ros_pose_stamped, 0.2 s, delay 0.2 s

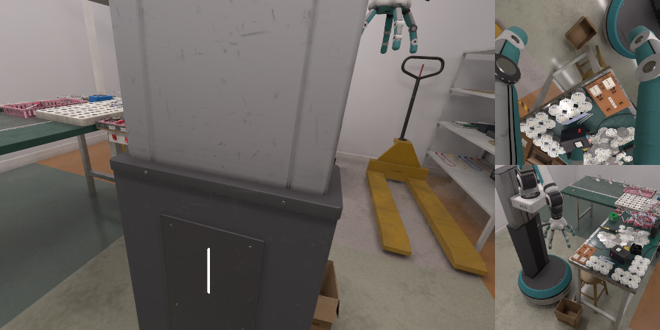R 487 -233 1112, 0 0 -100, 0 100 0, 158, tips 0 -90 147, 85 -28 147, 53 73 147, -53 73 147, -85 -28 147. Base. Camera -389 -112 1047, 88 26 -39, 31 -95 6
pose: {position: {x: 0.4866, y: -0.2334, z: 1.1115}, orientation: {x: 0.000, y: -1.000, z: -0.001, w: 0.001}}
gripper: {position: 0.1581}
thumb: {thumb_x: 0.0000, thumb_y: -0.0898, thumb_z: 0.1467}
index: {index_x: 0.0855, index_y: -0.0279, index_z: 0.1467}
middle: {middle_x: 0.0529, middle_y: 0.0727, middle_z: 0.1467}
ring: {ring_x: -0.0529, ring_y: 0.0727, ring_z: 0.1467}
little: {little_x: -0.0855, little_y: -0.0279, little_z: 0.1467}
base: {forward: 0.0000, left: 0.0000, turn_left: 0.000}

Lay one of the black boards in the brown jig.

pose: {position: {x: 0.4873, y: -0.2327, z: 1.1116}, orientation: {x: 0.000, y: -1.000, z: 0.000, w: 0.001}}
base: {forward: 0.0057, left: 0.1185, turn_left: -0.012}
